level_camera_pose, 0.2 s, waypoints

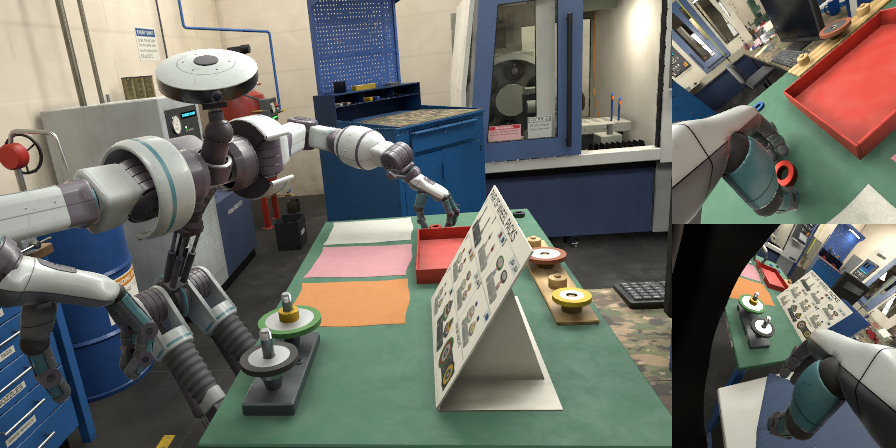R -328 319 581, 0 100 -1, 80 1 60, 58, tips 21 18 154, 30 97 155, 6 97 155. L 267 526 1695, 0 100 0, -94 0 34, 53, tips 22 -21 153, 30 -94 155, 5 -95 154. Base. Camera 546, -3 28 96, 99 11 0
R418580395500600499580501560058t500500500i500500500m500500500 L567631674500600500406500534053t500500500i500500500m500500500 B500500500

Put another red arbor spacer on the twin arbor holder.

R418580395500600499580501560059
